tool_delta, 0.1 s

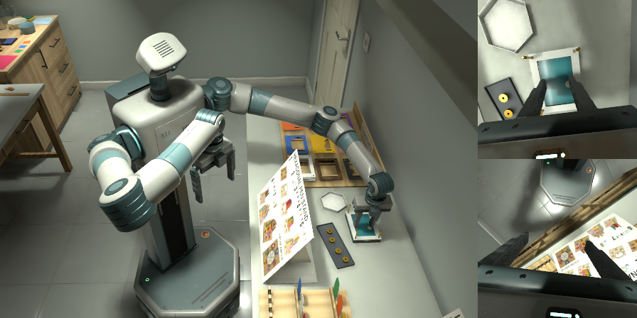R -98 891 861, 0 100 0, 71 0 71, 128. L 459 1198 945, 0 99 14, 100 0 2, 51. Base. Camera 1227, -2 67 75, 100 3 0

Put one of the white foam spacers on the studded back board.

R500500500500500500500 L499500503500500500503 B500500500
